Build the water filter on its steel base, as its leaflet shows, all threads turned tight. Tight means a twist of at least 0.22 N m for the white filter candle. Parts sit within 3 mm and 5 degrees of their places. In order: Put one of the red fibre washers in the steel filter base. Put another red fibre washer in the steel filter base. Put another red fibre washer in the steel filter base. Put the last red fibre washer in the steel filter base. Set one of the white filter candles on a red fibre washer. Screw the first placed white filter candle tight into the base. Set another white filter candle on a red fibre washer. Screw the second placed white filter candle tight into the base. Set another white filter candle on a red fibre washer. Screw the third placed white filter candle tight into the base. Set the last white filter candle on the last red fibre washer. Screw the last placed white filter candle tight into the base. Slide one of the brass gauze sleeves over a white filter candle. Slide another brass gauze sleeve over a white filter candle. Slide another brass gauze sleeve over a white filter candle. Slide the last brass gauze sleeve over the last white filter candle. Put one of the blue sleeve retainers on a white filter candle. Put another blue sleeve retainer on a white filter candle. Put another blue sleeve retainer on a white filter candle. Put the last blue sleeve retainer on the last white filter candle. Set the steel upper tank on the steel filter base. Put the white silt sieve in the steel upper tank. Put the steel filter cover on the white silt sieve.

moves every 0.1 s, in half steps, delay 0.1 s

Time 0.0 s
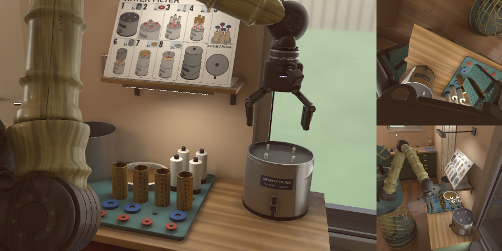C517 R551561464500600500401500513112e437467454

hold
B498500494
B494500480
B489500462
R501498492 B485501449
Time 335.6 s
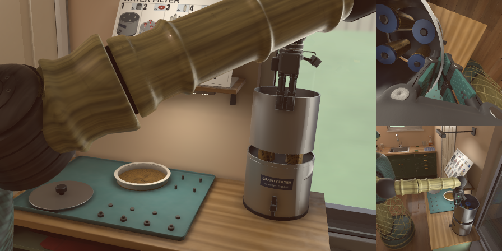C517 R568562522500600498475498403007e559486404

R498504499500502500500
R500504500
R500506500
R498506499
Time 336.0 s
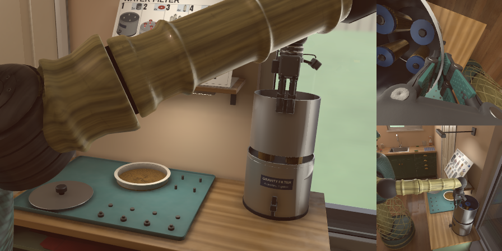C517 R569565522500600497475497403007e559487405

R496504498
R497504501
R497504501
R498502504
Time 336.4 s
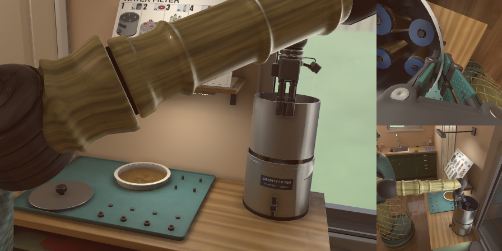C517 R569567522499600497475497403007e559487405

R499498506
R499496508
R498496505
R497500501505500498500
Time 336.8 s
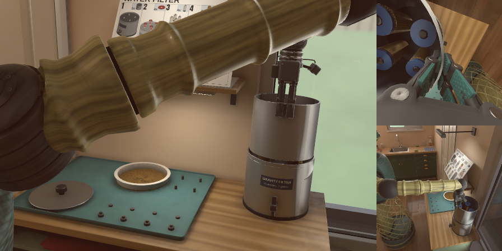C517 R569567523499600496475496403007e559488407

R497502497508500497500
R498504495510500498500
R498504495
R497504497508500497500
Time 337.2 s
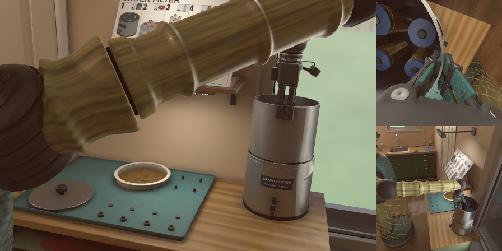C517 R569569522500600499475499403007e560488404

R497502497e508508486
R498502495507500499500
R497504492507500499500
R496502494507500499500
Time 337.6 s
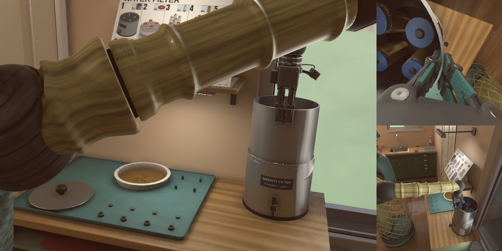C517 R568571521501600502475502403007e561490402

R495502496
hold
hold
hold
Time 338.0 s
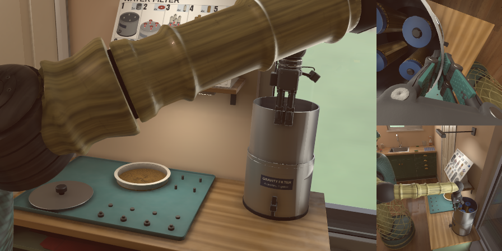C517 R568572520501600502475502403007e562490401

R498498499501500498519
hold
hold
hold
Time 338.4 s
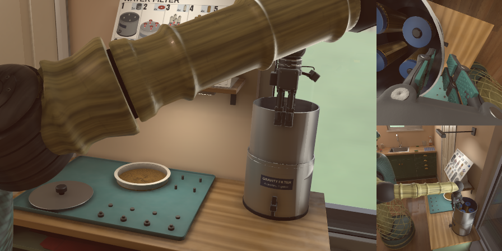C517 R568572520501600502475503403026e562490401

R499492497
R498476499
R494454499
R485438500502500501500
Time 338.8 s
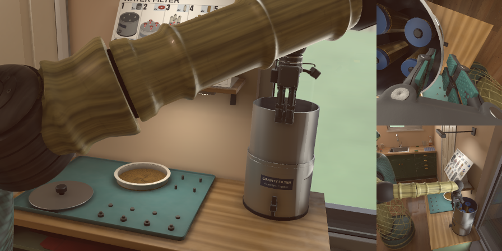C517 R567565520501600503475503403026e561488400

R464438497504500500500e497480481
R437452493507500499500e500482476
R414478496510500498500e498482479
R401510501510500498500e498490490
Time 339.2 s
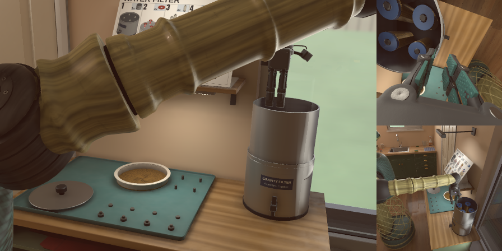C517 R555557519502600508475509404026e561483395

R397534508512498499500e497496501
R402548513513498499500e498500510
R407554513513500499500e497504516
R407558513515500500500e496506523
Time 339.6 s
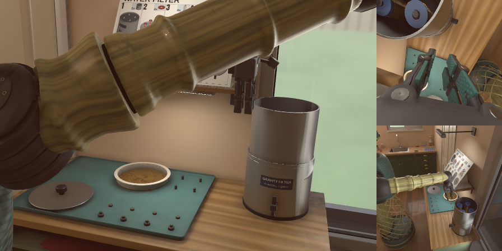C517 R531568522504598519476519405026e560483397

R407562515515498500503e494504528
R409564516516498498500e491502535
R411566517516500498500e487502543
R411566517516500498500e484504550
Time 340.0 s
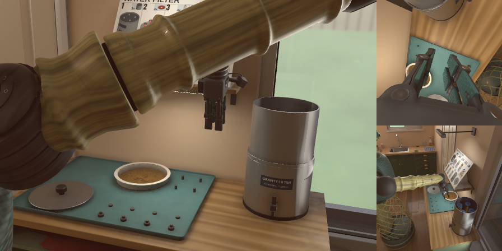C517 R514581525505596529477529407029e557483405

R412564520516500498500e477504560
R411566521515500496500e473506569
R412566524515500496503e470510576
R414566525514500498500e466518581
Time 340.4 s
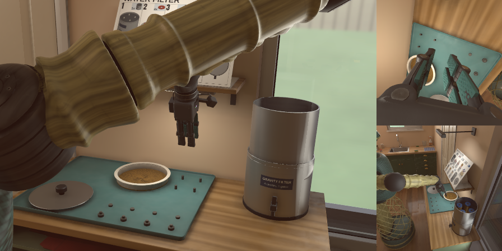C517 R495595529508592539478540411031e551484420

R413566527512502497500e464526585
R414566529511502496500e460538589
R414564534511500496500e457544590
R415564536509500495500e452548590
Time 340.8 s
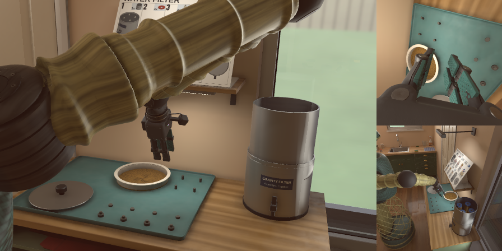C517 R476609535511588546478547415032e542491440

R416564539506502496500
R420566541
R424568542e442556579
R430570543e443562573
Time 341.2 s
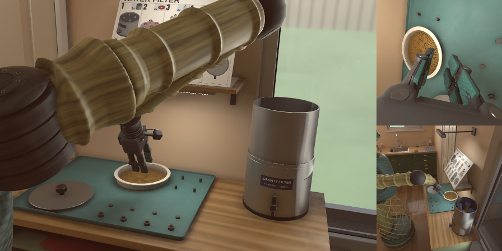C517 R457625545512587548478550416032e530501459

R448564538e452554557
R472548529e468542536
R490530517e485526518
Re495512506
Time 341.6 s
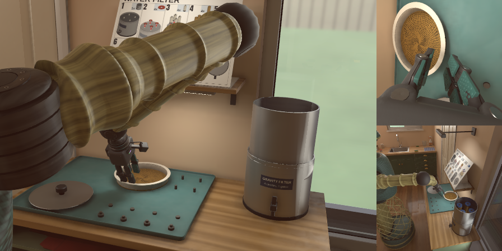C517 R451634551512587548478550416032e522510468

R500502500
hold
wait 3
R502500501
hold
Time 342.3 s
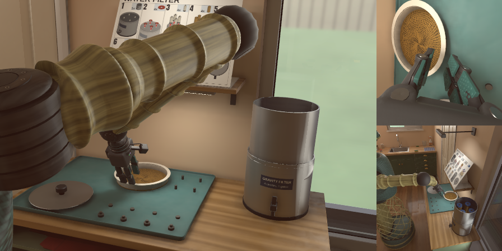C517 R451634551512587549478550416032e522511468

hold
hold
R500510504501500498495
R500520509501500498493
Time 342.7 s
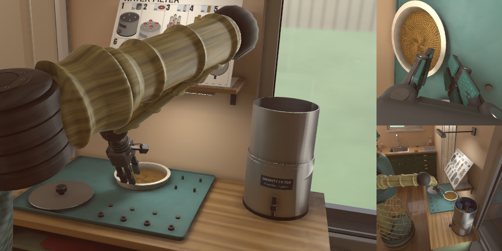C517 R452635551513586549478550416031e522511468

R502530514
R504536520e492532512
R503532517e496530509
R503520512e495516506
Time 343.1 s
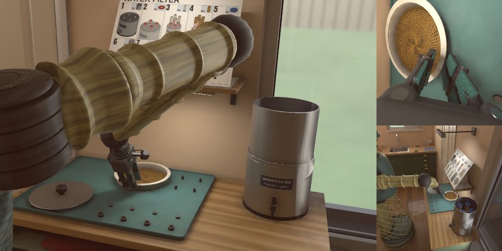C517 R452642555513586549478550416025e520517471

R500510504500500500500e499506502
Re499508502
hold
hold
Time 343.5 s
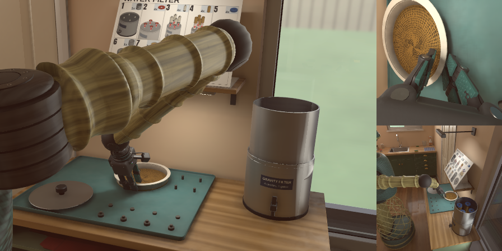C517 R453644556513586549478550416025e520518471

R499500502
R499500502500500500475
hold
hold
hold
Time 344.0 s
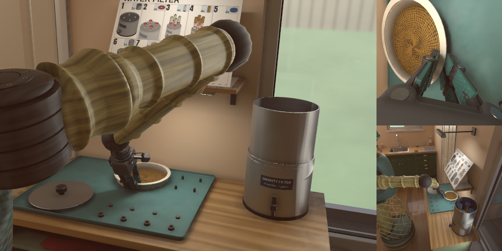C517 R453644556513586549478550416012e520518471

hold
hold
R500484500
R501466498
R502450495
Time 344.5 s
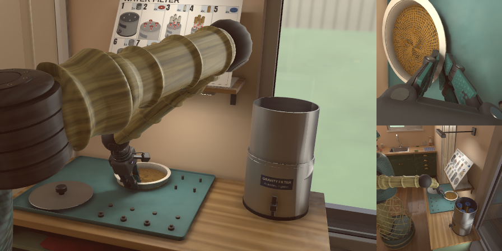C517 R453640556513586549478550416012e520515470

R508442488e516458479
R520430470e533450462
R536424448e550440443
R545424435e554440434
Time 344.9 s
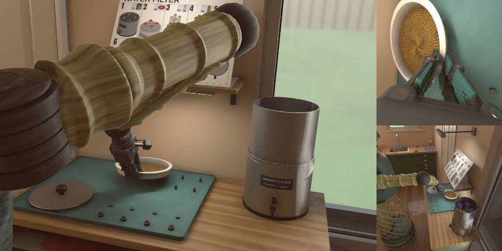C517 R457626549513586549478550416012e527504462

R549428430e558442425
R550434428
R552434429500498500500
R552434429
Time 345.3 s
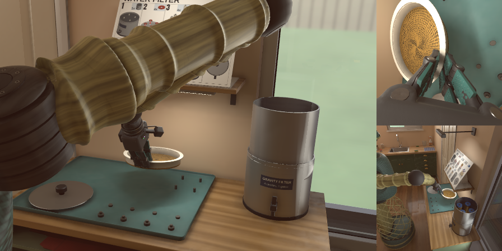C517 R467613535513586549479550416012e539492445

R553434427e553460403
R554436428e553466397
R557436432e549468392
R559434432
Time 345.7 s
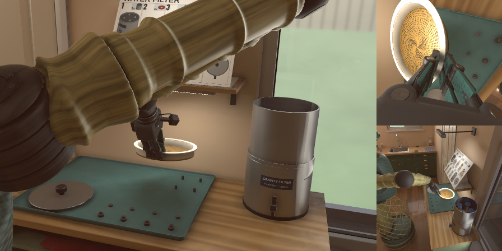C517 R481597518512586549479550416012e551484422

R560434435501498498500
R564434437
R565436439e539496370
R568436443
